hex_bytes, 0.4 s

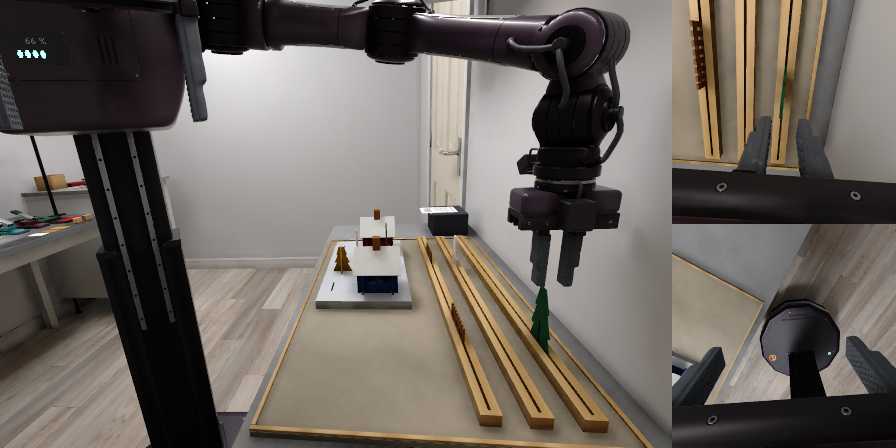R -166 -29 253, 0 100 0, -89 0 -45, 110. L 283 209 406, 0 100 0, 99 0 -13, 22. Base. Camera 349, -2 27 96, 100 7 0

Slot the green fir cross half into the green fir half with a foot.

8017FF8018008008000007E07FC899800800800CBC800800800
